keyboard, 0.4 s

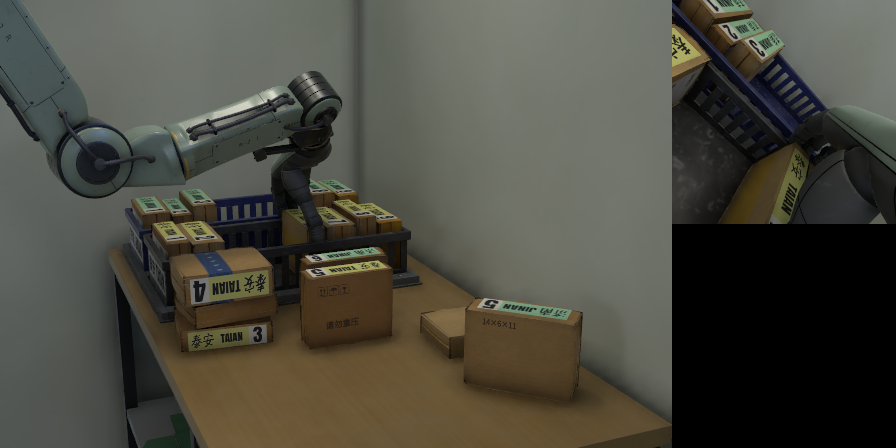R -62 422 1489, 17 98 9, -38 -2 93, 115, tips 21 -20 143, 28 138 142, 6 136 147, -16 132 143. Base. Camera 521, 0 27 96, 100 1 0

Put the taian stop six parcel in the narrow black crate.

> r2 thumb 0 -6 -3 index 0 6 -6 middle -1 6 -5 ring 0 5 -4
